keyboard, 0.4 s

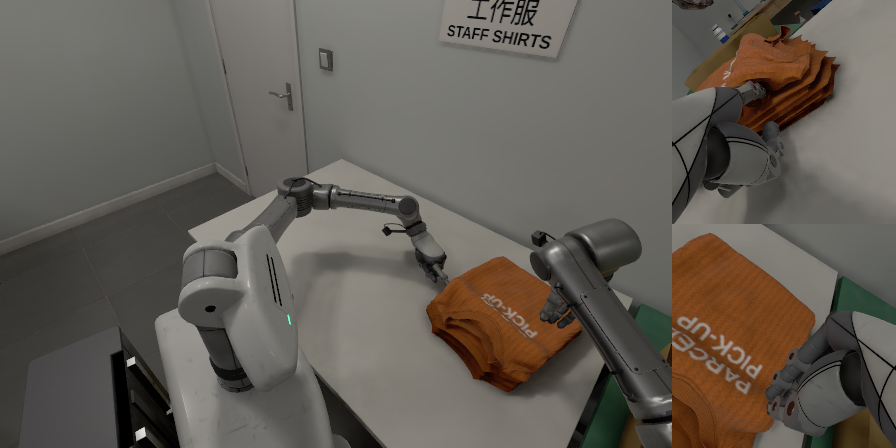R 441 594 419, -29 94 -17, 80 34 49, 0, tips 17 43 134, 25 54 135, 6 54 134, -11 55 131. L 274 779 685, 11 98 -17, -54 21 81, 0, tips 27 -86 102, 29 -155 104, 6 -43 72, -11 -40 63. Base. Camera 792, -1 63 78, 100 2 0

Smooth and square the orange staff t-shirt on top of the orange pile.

L> d1 r1 w1
